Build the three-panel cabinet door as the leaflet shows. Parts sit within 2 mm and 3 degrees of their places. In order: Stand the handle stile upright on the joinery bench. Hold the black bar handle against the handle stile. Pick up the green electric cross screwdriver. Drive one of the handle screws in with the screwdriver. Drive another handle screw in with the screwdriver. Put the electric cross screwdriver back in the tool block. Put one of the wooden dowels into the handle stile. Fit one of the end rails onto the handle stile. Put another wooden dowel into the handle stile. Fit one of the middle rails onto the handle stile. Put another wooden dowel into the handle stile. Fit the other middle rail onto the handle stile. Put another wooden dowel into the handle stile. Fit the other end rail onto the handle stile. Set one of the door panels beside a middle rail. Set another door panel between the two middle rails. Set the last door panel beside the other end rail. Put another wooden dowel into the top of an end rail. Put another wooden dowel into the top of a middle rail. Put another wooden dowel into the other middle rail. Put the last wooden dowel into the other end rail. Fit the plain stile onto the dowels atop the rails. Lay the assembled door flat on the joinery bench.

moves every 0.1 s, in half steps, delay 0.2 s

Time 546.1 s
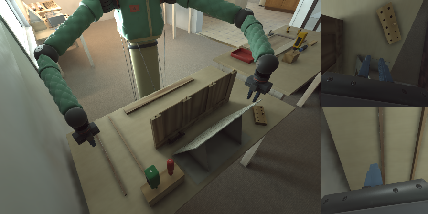C544 R400680362500600500573500568000e328597462 L618659413500600500560500420022e629589538

L585570516
L576566515
L557550511
L540534509
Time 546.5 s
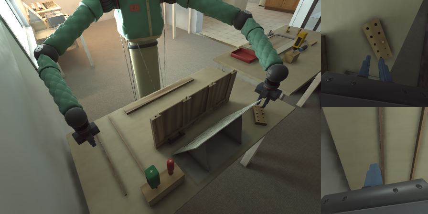C544 R400680362500600500573500568000e328597462 L637674416500600500560500420022e629593540

L517516505
L506506504
hold
hold
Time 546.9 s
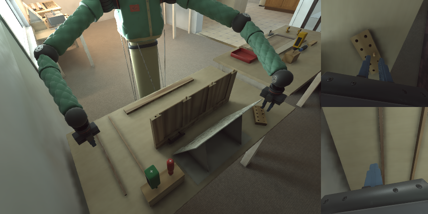C544 R400680362500600500573500568000e328597462 L646682418500600500560500420022e628596539

hold
hold
L496498500
hold
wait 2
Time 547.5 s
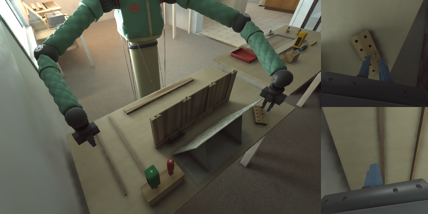C544 R400680362500600500573500568000e328597462 L646682418500600500560500420022e628596539

L498506501
L496512501
L496524501
L498530501
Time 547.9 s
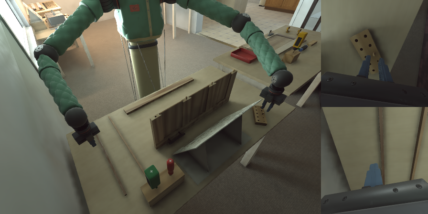C544 R400680362500600500573500568000e328597462 L645683417500600500560500420022e627596539

L498536501500502500500
L498532501
L497526503
L499518503
